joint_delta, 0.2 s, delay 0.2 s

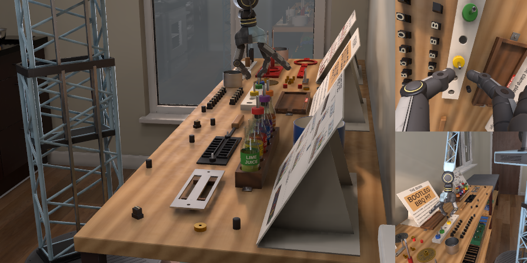R joints -77 61 -4 106 10 7 12, 241 600 106, 6 8 -99, 59 80 10, 20, tips 0 -23 176, 30 124 157, 0 20 178, -30 125 156. Torso joints 862. Base. Camera 1930 -724 546, -81 51 -30, 54 84 -3

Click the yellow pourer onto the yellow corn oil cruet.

R504514503491499494499501t500501500i500500500m500500500r500500500 B500500500
